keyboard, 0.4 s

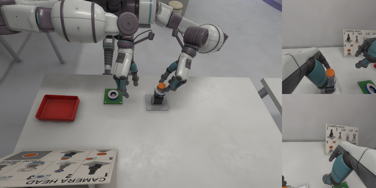R -2 535 391, 29 94 -20, -49 -3 -87, 34, tips 22 20 153, 22 96 155, 8 54 93. L 151 558 436, -54 83 -11, -16 2 99, 16, tips 22 -33 153, 23 -84 155, 8 -54 91. Camera 720, 6 83 56, 100 -8 0

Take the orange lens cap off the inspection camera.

R> x1 L> r5 s1 x15 thumb 0 -3 -1 index 0 3 -1 middle 0 0 -4
